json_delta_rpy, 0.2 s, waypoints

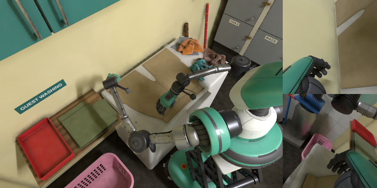R 297 262 958, 0 -1 -100, -32 95 -1, 50, tips 15 15 124, 21 80 126, 4 79 125, -13 80 121, -28 82 109. L 556 525 986, 22 31 -93, -81 58 0, 72, tips 15 -7 125, 21 -99 126, 4 -89 125, -12 -89 122, -27 -92 108. Base. Camera -167 531 1906, 55 -14 -83, -31 -95 -4

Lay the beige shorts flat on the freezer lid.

{"right": {"position": {"x": -3.9, "y": 7.6, "z": -17.1}, "rotation": {"roll": 0.1, "pitch": 0.1, "yaw": 0.7}, "thumb": {"thumb_x": 0.0, "thumb_y": -0.3, "thumb_z": 0.0}, "middle": {"middle_x": 0.0, "middle_y": 0.1, "middle_z": 0.0}, "ring": {"ring_x": 0.0, "ring_y": 0.7, "ring_z": 0.0}}, "left": {"position": {"x": 22.6, "y": 12.4, "z": -27.2}, "rotation": {"roll": 2.2, "pitch": -2.2, "yaw": -4.8}, "grip": 0.67, "thumb": {"thumb_x": -0.4, "thumb_y": -2.9, "thumb_z": 0.1}, "index": {"index_x": 0.0, "index_y": 5.0, "index_z": -0.5}, "middle": {"middle_x": 0.0, "middle_y": 4.3, "middle_z": 0.0}, "ring": {"ring_x": 0.0, "ring_y": 5.2, "ring_z": 0.0}, "little": {"little_x": 0.0, "little_y": 7.5, "little_z": 1.0}}}
